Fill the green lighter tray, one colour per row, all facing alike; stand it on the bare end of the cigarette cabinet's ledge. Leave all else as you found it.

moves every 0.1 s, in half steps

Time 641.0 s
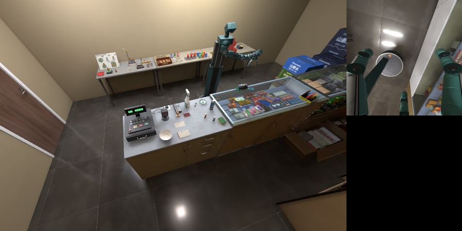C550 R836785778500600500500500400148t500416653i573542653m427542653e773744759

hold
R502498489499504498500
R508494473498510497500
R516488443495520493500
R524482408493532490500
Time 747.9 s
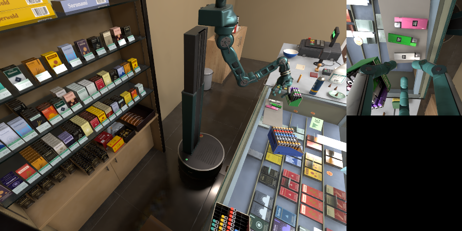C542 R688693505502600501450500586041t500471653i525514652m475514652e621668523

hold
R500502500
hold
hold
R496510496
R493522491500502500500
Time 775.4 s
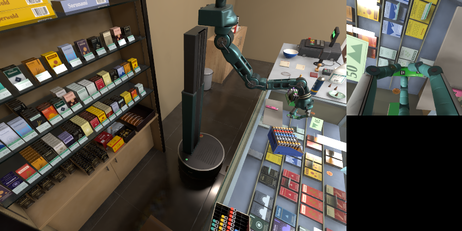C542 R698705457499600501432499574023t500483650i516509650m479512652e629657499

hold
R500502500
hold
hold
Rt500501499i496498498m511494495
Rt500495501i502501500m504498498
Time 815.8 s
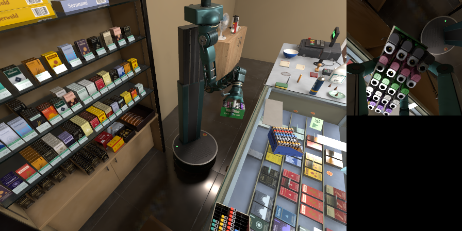C542 R586688462495599485532516593070t500446652i533519651m467519651e563679523

B479502425
B480502429
B481501434
B483501440
B485501446
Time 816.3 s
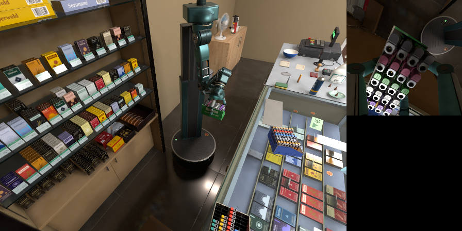C542 R558688464491599486555516582070t500446652i533519651m467519651e551679530

B488501453
R502500500 B490501461
B492501470
B494501480
R502498500 B497501490
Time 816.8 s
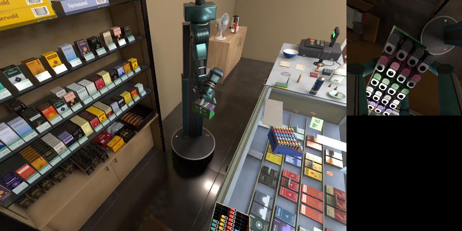C542 R544688468489599488565516574070t500446652i533519651m467519651e546679534

B501501494
R502498498 B509500488
B518500475
R499500494 B528499460
B536499447
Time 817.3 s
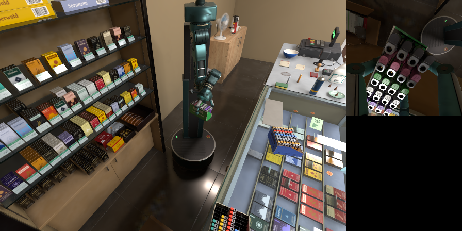C542 R538687462488599488570517569070t500446652i533519651m467519651e543679527

R495500493 B543498438
B548497430
B553496424
B555496422
B556496421
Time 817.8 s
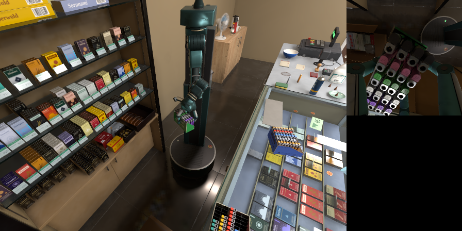C542 R507688439486599492585516549070t500446652i533519651m467519651e529679501

B555495422
B554495425
B550496433
B544497442
B537497451
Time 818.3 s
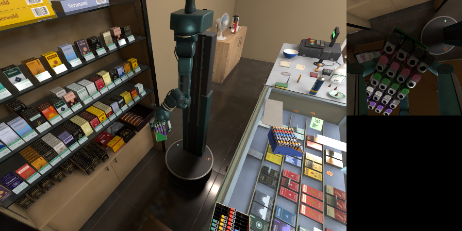C542 R470688424484599496596516525070t500446652i533519651m467519651e508679478

B529498461
B520498475
R506496505 B510499488
R506496503 B505499498
B509499503
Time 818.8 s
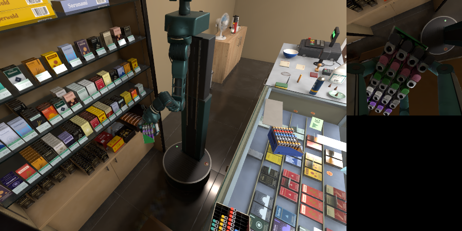C542 R457688422484599498597516516070t500446652i533519651m467519651e500679472

B520499505
B531499508
B540499512
B549500515
B556500518
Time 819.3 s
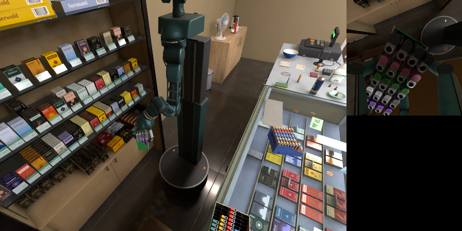C542 R448688407484599497597516518070t500446652i533519651m467519651e489679457

R502498500 B561500518
B565501519
B567501520
B567501519
B566501518
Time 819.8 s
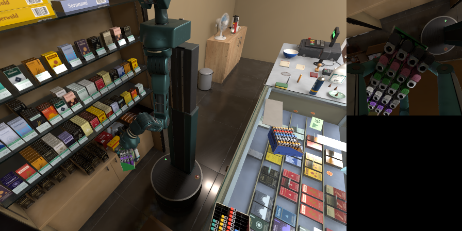C542 R432688375484599496596516524070t500446652i533519651m467519651e471679428

B563502519
B558502517
B552502513
B544501510
B535501508
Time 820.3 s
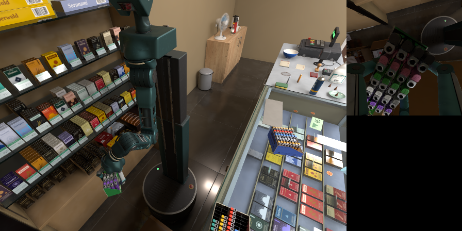C542 R421688346484599496594516529070t500446652i533519651m467519651e457679401

B526501506
B516501503
hold
hold
R494494503498504502500 B500500500
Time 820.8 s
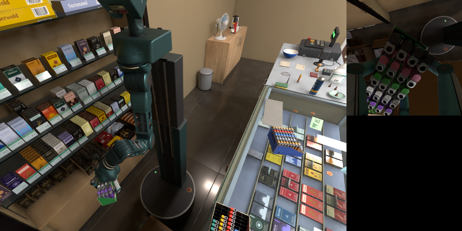C542 R418688338485599495594516530070t500446652i533519651m467519651e453679395

R478496498500510502500
R453498487500516500500
R432496482500524500500
R413494486500532502500
R400492493500536502500
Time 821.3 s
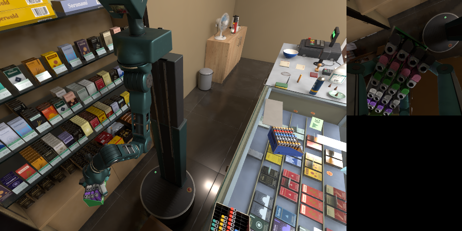C542 R404687336483599498598517513070t500446652i533519651m467519651e448676387

R395490501498536502500
R395490505498534502500
R394492511500534502500
R394494515500534500500
R397492521500534502500
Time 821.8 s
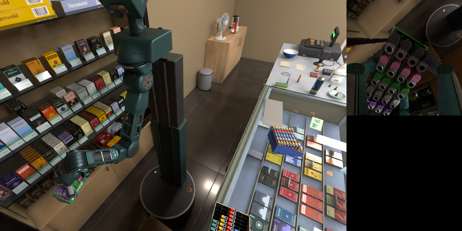C542 R378686338484599503597516483070t500446652i533519651m467519651e432669377

R398492529500532502500
R402492535500532502500
R405492540500532502500
R415492539500526502500
R430494535500522502500
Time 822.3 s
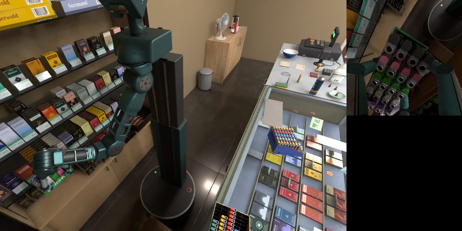C542 R351685346486599507588516455070t500446652i533519651m467519651e416660374

R453496525500516502500
R474494515500508502500
R491496507500504502500
hold
hold
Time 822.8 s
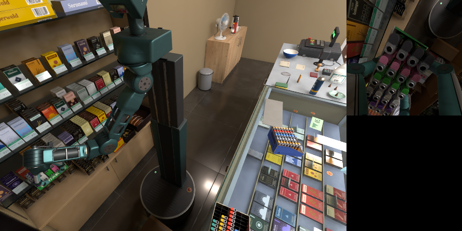C542 R342684351486599509582516445070t500446652i533519651m467519651e411657375

hold
hold
hold
hold
R502504500e500506498
R502512500e500514498
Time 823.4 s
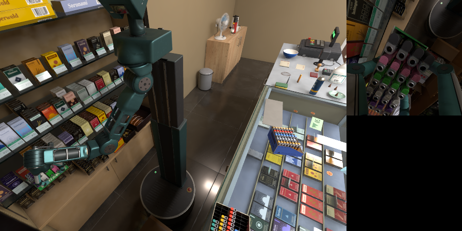C542 R342685351486599509582517446070t500446652i533519651m467519651e411658375

R500522500e498524498
R500528500e498530498
R500534500e500536498
R500540500e500540500
R502548500e502544500
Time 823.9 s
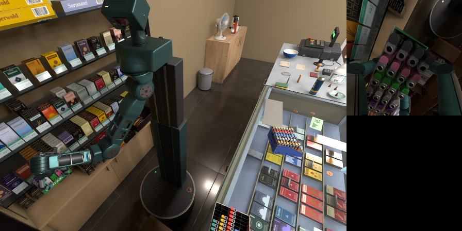C542 R342694351486599509582517446070t500446652i533519651m467519651e411667375

R502548500e502544500
R502542500e500542500
R500536500e498540498
R500540500e500542500
R500540500e500542500
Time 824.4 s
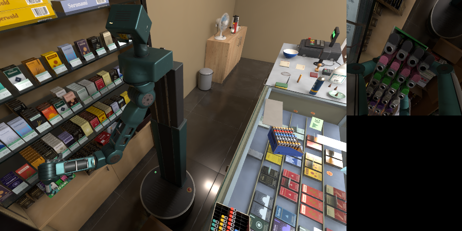C542 R342708351486599509582517446070t500446652i533519651m467519651e412679375

R502538500e500540500
R502534500e498538498
R502538500e500540500
R500538500e500540500
R500536500e498538500
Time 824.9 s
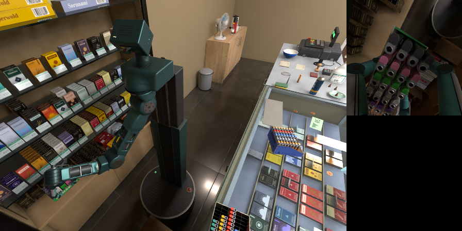C542 R342719351486599509582517446070t500446652i533519651m467519651e412690375

R500534500e498538500
R500538500e500540500
R502540500e500540500
R502538502e500540500
R500536500e498540500
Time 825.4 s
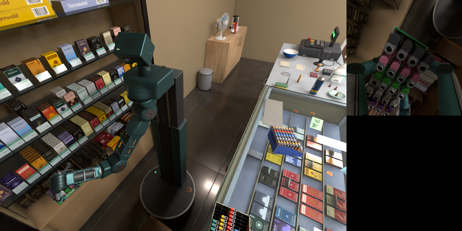C542 R342730351486599509582517446070t500446652i533519651m467519651e412701375

R500538500e498540498
R500538500e500540498
R502538500e500540500
R502536500e500540500
R502536500e500540500
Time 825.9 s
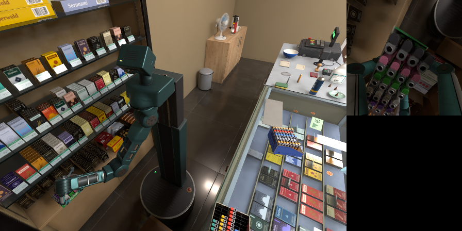C542 R342741351486599509582517446070t500446652i533519651m467519651e412712375

R500538500e500540500
R500538500e498540500
R500538500e498540500
R500538500e500540500
R500538500e500540500
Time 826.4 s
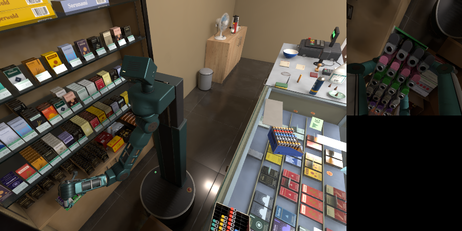C542 R342752351486599509582517446070t500446652i533519651m467519651e412723375

R502538500e500540500
R502536500e500540500
R500536500e498540500
R500532500e498540498
R500524500e496536498
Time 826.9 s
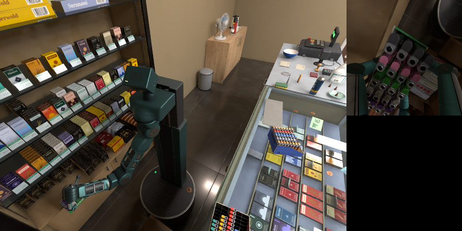C542 R342762351486599509582517446070t500446652i533519651m467519651e411734375

R500516500e498524498
R502508500e500512500
R502502502
hold
hold
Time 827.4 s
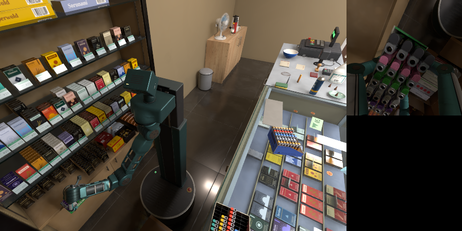C542 R342764351486599509582517446070t500446652i533519651m467519651e411737375

R494502501
R485504504
R473506509502500500500
R460510516
R449514523
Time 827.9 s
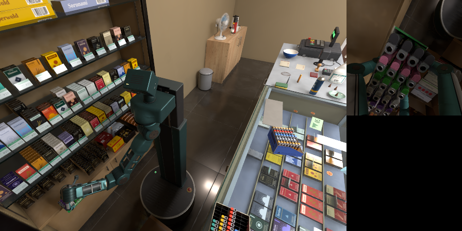C542 R335766354486599510582517446070t500446652i533519651m467519651e408735375

R443516526
R440518530
R442516530
R442516532
R442514532
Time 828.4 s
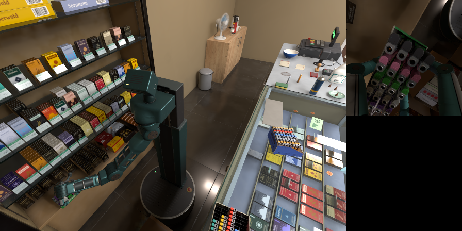C542 R318771362486599510582517446070t500446652i533519651m467519651e399729378

R444514534
R446514534
R452522531
R463528526
R480524514
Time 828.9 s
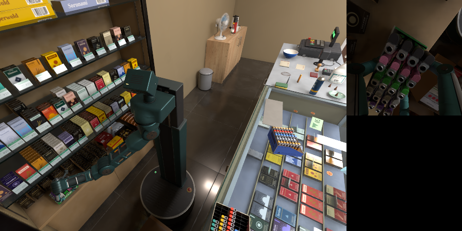C542 R306778370487599509582516446070t500446652i533519651m467519651e389718381

R494514503
R500508500
R502506500
R502506500
hold
hold
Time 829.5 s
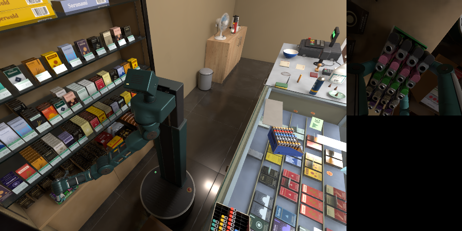C542 R306780370486599509582517446070t500446652i533519651m467519651e388717382

R500508500t500511499i495497499m505497499
Rt500502500i506503501m494504501
R502506500t500492501i519511502m481511502
Rt500489500i522513501m477513501
Rt500489500i521512500m480511500
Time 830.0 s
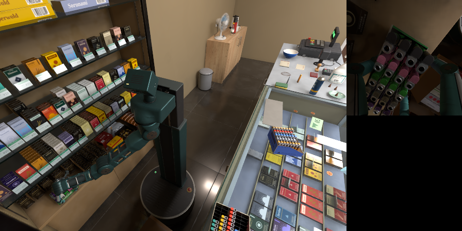C542 R306781371486599509582517446097t500440653i548527653m452528653e388717382

R500500498500498500500t500494499i510506499m491505499
Rt500499500i503502500
Ri499500500
hold
hold
hold
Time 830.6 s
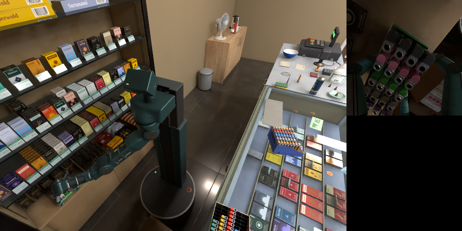C542 R306781370486599509583517447114t500435653i557533653m443533652e388717382

R500490500
R500480500502500502500
R500464500505500507500
R500450498509502513500
R505440494512500519500
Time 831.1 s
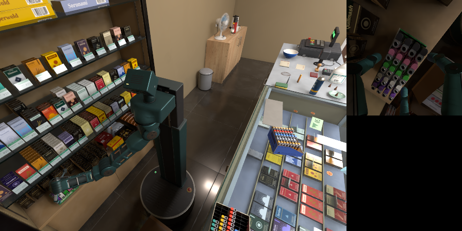C542 R305771370479597514581525447114t500435653i557533653m443533652e391720381

R513440493516500522500
R528450483516500522500
R543464471514500520500
R553478461511500513500
R555486460507500509500
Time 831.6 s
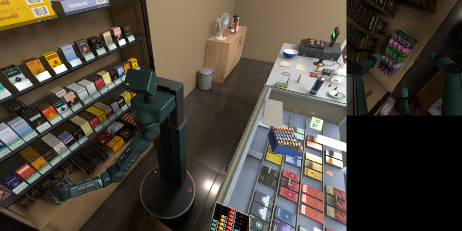C542 R315761363463589525575545451114t500435653i557533653m443533652e402731377

R557490460505500507500
R558492462504500504500
R556494466502500502500
R549494471502502502500
R537494478
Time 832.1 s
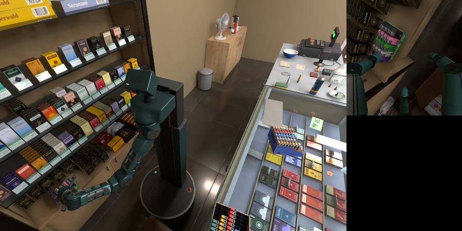C542 R329758354459587527573549452114t500435653i557533653m443533652e412737373

R524498486502500500500
R511500495
R502500498500500500500
hold
hold
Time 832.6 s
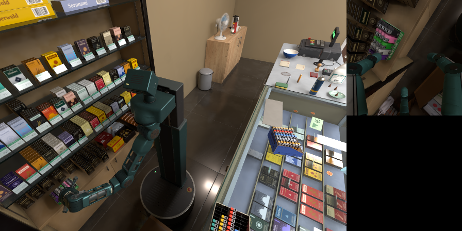C542 R331758353459587527573549452114t500435653i557533653m443533652e414737372

hold
hold
hold
hold
hold
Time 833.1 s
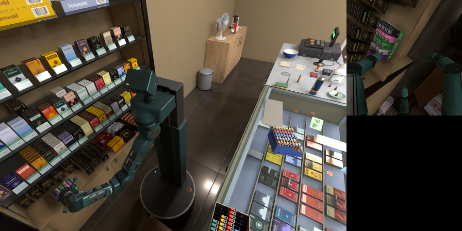C542 R331758353459587527573549452114t500435653i557533653m443533652e414737372

done
